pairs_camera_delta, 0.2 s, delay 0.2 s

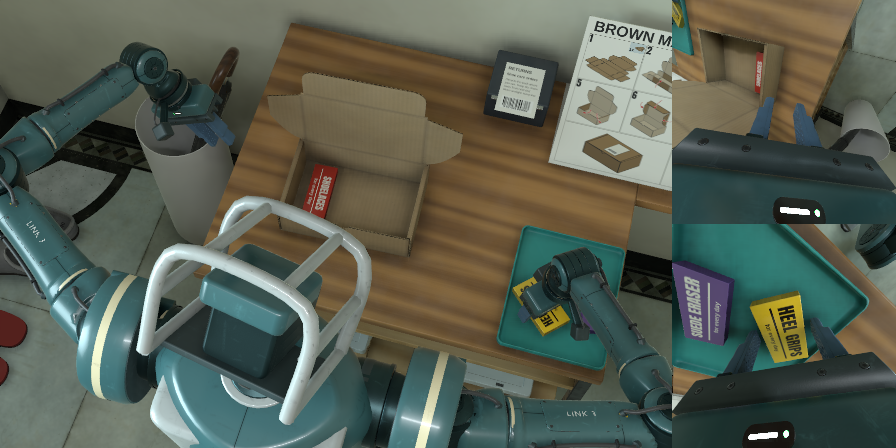R 367 144 1693, -4 35 94, -88 44 -20, 71. L -205 -152 1684, 50 51 70, -81 1 58, 29. Base. Camera 1613, -3 -45 -89

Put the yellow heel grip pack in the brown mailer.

R: position x=+0 y=+2 z=+3 rotation rx=+0.4 ry=+0.2 rz=-0.1 grip=-3 | L: position x=+0 y=+0 z=+0 | base forward=+0 left=+0 turn_left=+0.0
